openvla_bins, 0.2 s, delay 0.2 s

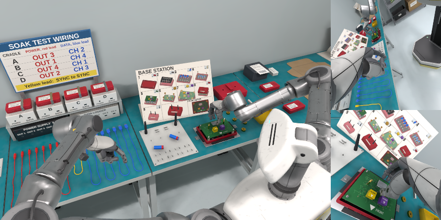R 259 52 1367, 1 76 65, -37 -60 71, 30, tips 15 27 134, 26 74 135, 7 74 135, -11 44 71. L -214 202 954, -11 81 58, -80 28 -53, 0, tips 27 -85 102, 31 -119 131, 6 -44 70, -11 -41 63. Base. Camera 998, -1 -76 -65

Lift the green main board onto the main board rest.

128 129 130 128 128 128 75 128 128 128 128 128 128 128 128 128 128 128 128 128 128 128 128 128 128 0 128 128 128 128 128 128 128 128 128 128 128 128 128 128 128
